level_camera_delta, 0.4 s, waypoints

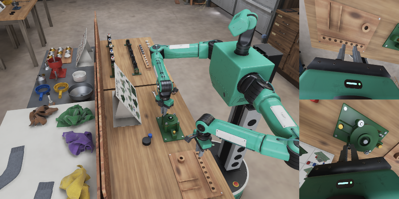R 98 966 1086, -1 100 0, 74 1 -67, 12. L 262 926 733, 1 100 0, -27 0 96, 24. Base. Camera 1083, 0 62 78, 100 -1 0

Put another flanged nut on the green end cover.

R500503499500500500488 L500500500
